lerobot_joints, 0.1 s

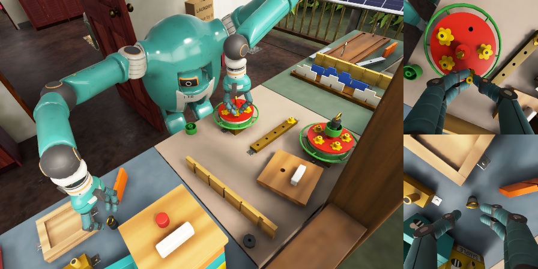R joints 107 84 -75 64 99 -91 -134, 585 -489 72, 3 0 -100, -76 65 -2, 34, tips 0 -26 146, 12 25 146, -12 25 146. L joints 150 48 -105 105 -58 74 122, 439 30 115, 0 4 -100, 70 72 3, 3, tips 0 11 145, 12 -9 146, -12 -9 147. Torso joints 376. Base. Camera 996 -331 654, -67 25 -70, 44 89 -10
{"right_j1.pos": 106.6, "right_j2.pos": 83.6, "right_j3.pos": -74.8, "right_j4.pos": 64.4, "right_j5.pos": 99.1, "right_j6.pos": -91.2, "right_j7.pos": -133.8, "right_grip.pos": 27, "right_thumb_x.pos": 0.0, "right_thumb_y.pos": -26.1, "right_thumb_z.pos": 145.5, "right_index_x.pos": 11.5, "right_index_y.pos": 25.1, "right_index_z.pos": 146.3, "right_middle_x.pos": -11.5, "right_middle_y.pos": 24.9, "right_middle_z.pos": 146.4, "left_j1.pos": 150.1, "left_j2.pos": 48.4, "left_j3.pos": -105.0, "left_j4.pos": 105.2, "left_j5.pos": -58.2, "left_j6.pos": 73.6, "left_j7.pos": 122.3, "left_grip.pos": 2, "left_thumb_x.pos": 0.0, "left_thumb_y.pos": 10.9, "left_thumb_z.pos": 144.9, "left_index_x.pos": 11.5, "left_index_y.pos": -9.0, "left_index_z.pos": 146.4, "left_middle_x.pos": -11.5, "left_middle_y.pos": -8.6, "left_middle_z.pos": 146.5, "t1.pos": 376.2, "forward.pos": 0.0, "left.pos": 0.0, "turn_left.pos": 0.0}

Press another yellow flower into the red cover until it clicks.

{"right_j1.pos": 106.6, "right_j2.pos": 83.6, "right_j3.pos": -74.9, "right_j4.pos": 64.4, "right_j5.pos": 99.1, "right_j6.pos": -91.1, "right_j7.pos": -133.8, "right_grip.pos": 27, "right_thumb_x.pos": 0.0, "right_thumb_y.pos": -26.1, "right_thumb_z.pos": 145.6, "right_index_x.pos": 11.5, "right_index_y.pos": 25.4, "right_index_z.pos": 146.4, "right_middle_x.pos": -11.5, "right_middle_y.pos": 25.2, "right_middle_z.pos": 146.4, "left_j1.pos": 150.3, "left_j2.pos": 47.5, "left_j3.pos": -107.1, "left_j4.pos": 106.3, "left_j5.pos": -58.5, "left_j6.pos": 72.0, "left_j7.pos": 124.8, "left_grip.pos": 0, "left_thumb_x.pos": 0.0, "left_thumb_y.pos": 4.1, "left_thumb_z.pos": 142.0, "left_index_x.pos": 11.5, "left_index_y.pos": -3.5, "left_index_z.pos": 144.4, "left_middle_x.pos": -11.5, "left_middle_y.pos": -3.0, "left_middle_z.pos": 144.4, "t1.pos": 376.7, "forward.pos": 0.0, "left.pos": 0.0, "turn_left.pos": 0.0}
